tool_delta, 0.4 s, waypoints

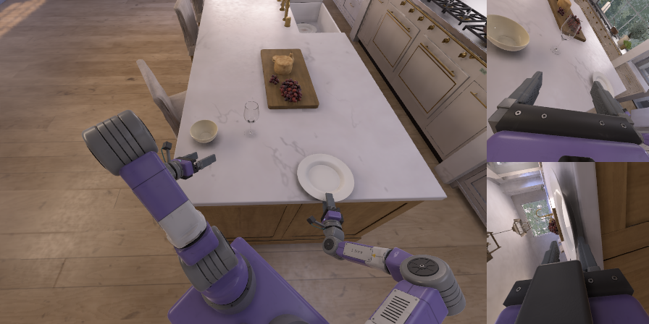R 374 859 381, 16 22 96, -4 98 -21, 38. L -158 670 475, 59 41 70, 80 -44 -42, 94. Camera 1817, 0 83 56, 100 0 0

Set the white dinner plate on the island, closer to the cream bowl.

R500495522500500501500 L500500500
